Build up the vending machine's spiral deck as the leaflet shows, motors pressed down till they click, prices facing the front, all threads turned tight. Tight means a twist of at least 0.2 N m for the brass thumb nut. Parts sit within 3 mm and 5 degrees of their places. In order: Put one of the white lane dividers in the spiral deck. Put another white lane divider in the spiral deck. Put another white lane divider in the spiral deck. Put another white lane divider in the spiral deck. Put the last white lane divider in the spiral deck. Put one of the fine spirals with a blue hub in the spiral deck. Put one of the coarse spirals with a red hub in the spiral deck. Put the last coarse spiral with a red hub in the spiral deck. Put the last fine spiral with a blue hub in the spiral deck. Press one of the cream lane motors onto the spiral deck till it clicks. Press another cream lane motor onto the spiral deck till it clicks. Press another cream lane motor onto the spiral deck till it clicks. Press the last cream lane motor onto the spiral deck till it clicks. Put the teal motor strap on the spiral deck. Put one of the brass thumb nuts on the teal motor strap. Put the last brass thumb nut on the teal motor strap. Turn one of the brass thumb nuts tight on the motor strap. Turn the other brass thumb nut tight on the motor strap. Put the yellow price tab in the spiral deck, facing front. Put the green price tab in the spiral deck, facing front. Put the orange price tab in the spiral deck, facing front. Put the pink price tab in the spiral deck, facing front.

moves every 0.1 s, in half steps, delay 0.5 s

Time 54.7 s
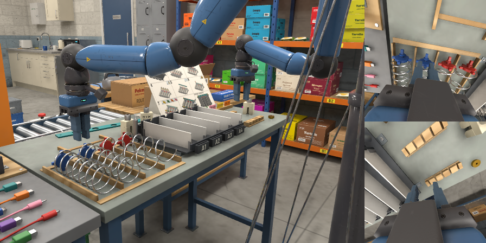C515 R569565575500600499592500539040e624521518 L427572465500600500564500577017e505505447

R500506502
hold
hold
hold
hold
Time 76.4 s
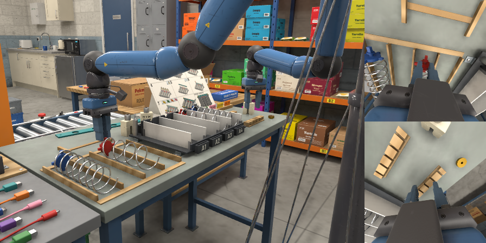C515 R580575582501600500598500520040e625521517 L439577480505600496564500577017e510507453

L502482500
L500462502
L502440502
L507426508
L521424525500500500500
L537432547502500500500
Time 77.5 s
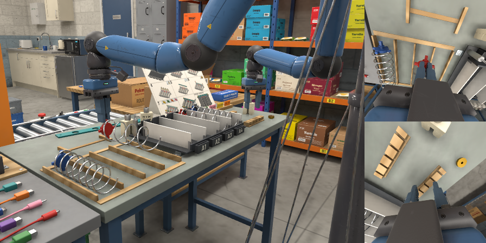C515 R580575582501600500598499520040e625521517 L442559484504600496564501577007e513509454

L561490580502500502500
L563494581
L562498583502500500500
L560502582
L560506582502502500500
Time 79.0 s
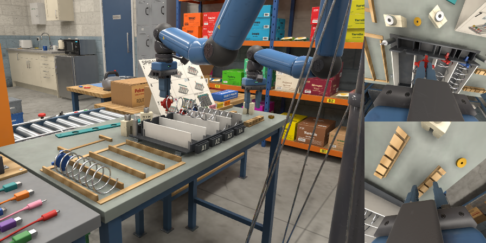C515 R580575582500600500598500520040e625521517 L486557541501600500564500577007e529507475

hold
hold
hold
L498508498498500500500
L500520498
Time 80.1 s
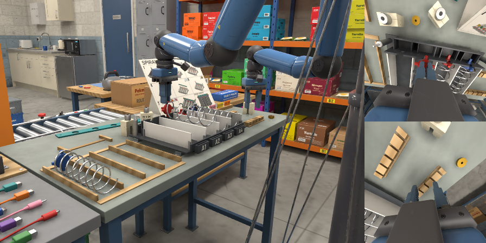C515 R580575582501600500598500520040e625521517 L485563541501600499564500577007e529507475

L500508500
hold
hold
L500500500500498500510
hold
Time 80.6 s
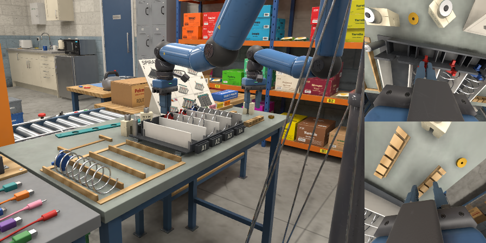C515 R580575582501600500598500520040e625521517 L486572541501600499564500577007e529508475

hold
hold
hold
hold
L500498500
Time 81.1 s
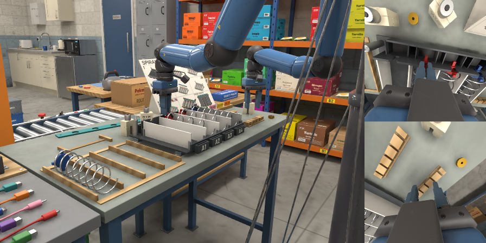C515 R580575582501600500598500520040e625521517 L485572541501600500564500577007e529507475

L500482498
L499462496
L487444483
L474434466
L459444444
L445460429
L437476419
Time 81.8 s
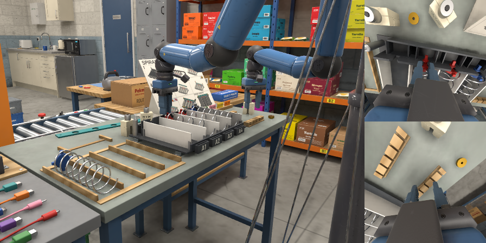C515 R580575582501600500598500520040e625521517 L485569541501600499564500577017e529508474

L436486417
L436494417
L436500417
L438506417
L436508417
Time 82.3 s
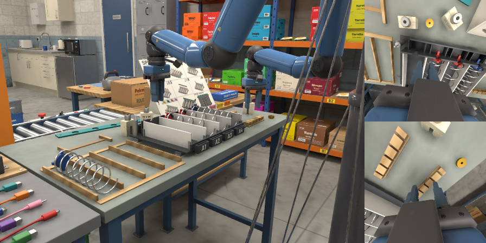C515 R580575582500600500598500520040e625521517 L475556527501600500564500577017e526510467

L436512417
L436514417
L438516417
L438516417
L438518417500500502500
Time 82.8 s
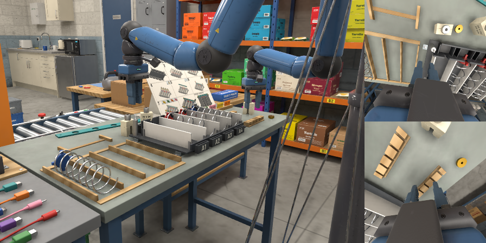C515 R580575582500600500598500520040e625521517 L457555505501600500564499577017e520511458

L437520419
L437522419
L437524419
L439526420
L442526425
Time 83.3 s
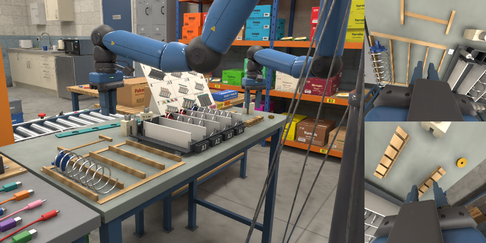C515 R580575582500600500598500520040e625521517 L440560482501600500564499577017e512508451

L450524436
L461522451
L479518471
L492514488
L498508498
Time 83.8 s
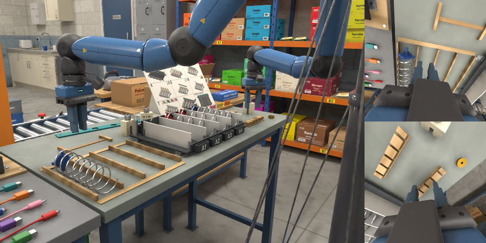C515 R580575582500600500598500520040e625521517 L423567460501600500564500577017e499501444

hold
hold
hold
hold
hold
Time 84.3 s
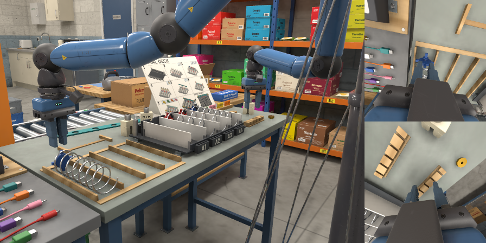C515 R580575582501600500598500520040e625521517 L416572450501600500564500577017e493496442

hold
L502510500
L502522500
L502522500
L500514502
L502508500502502500500
L500502500
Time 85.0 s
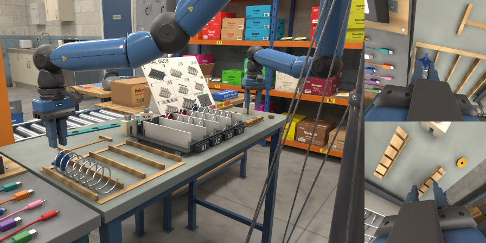C515 R580575582501600500598500520040e625521517 L416572450500600500564500577017e493496442

L502500500500500500500
L500498500
hold
hold
L500500500500500500483
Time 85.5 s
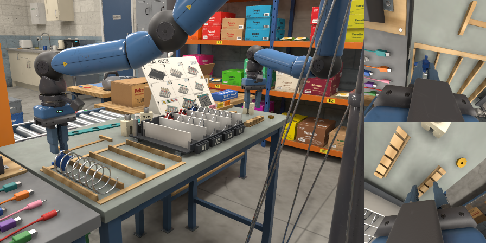C515 R580575582501600500598500520040e625521517 L416577451500600500564500577017e492496442

hold
hold
hold
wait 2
L500496500
L502480500
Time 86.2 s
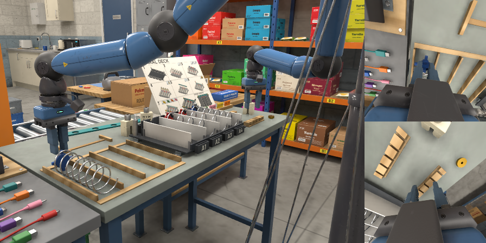C515 R580575582501600500598500520040e625521517 L416577451500600500564500577017e492496442

L502458500
L504438503
L508424510
L524426532
L542436554
L555452571
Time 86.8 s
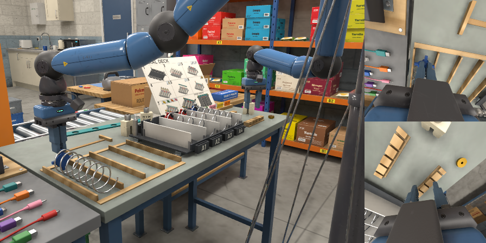C515 R580575582501600500598499520040e625521517 L416574451500600500564500577007e494497442

L561462580
L564474585
L564480585
L566486585
L565490587
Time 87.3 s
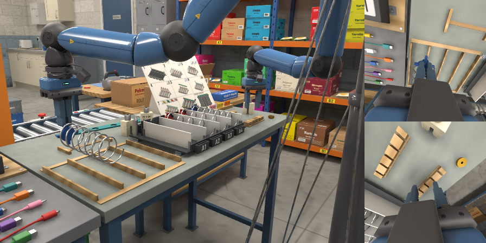C515 R580575582501600500598499520040e625521517 L422556459499600500564500577007e502503445

L565494587
L566494585
L566498585
L564502585
L564506585
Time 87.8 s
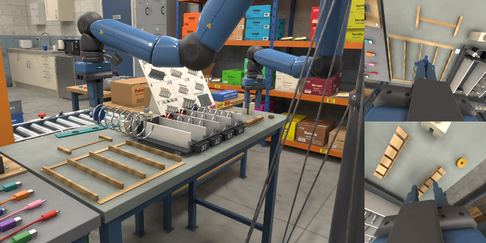C515 R580575582501600500598499520040e625521517 L440550482500600500564500577007e513509453

L564508585
L561512580
L556516573
L542524554
L524528532
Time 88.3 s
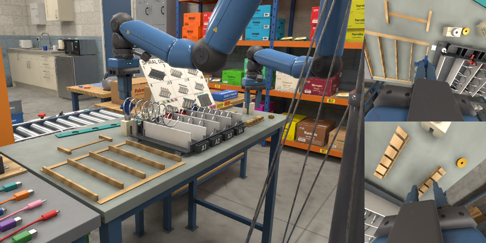C515 R580575582501600500598499520040e625521517 L458550506500600500564500577007e521510461

L510526512
L502520502
hold
L500502498
hold
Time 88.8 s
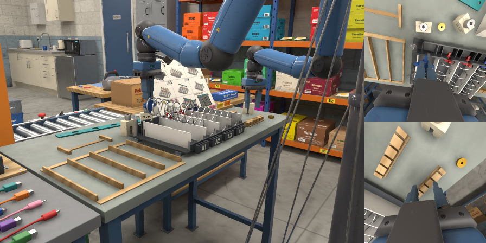C515 R580575582501600500598500520040e625521517 L472555524500600500564500577007e525510467

hold
hold
hold
hold
L500508500
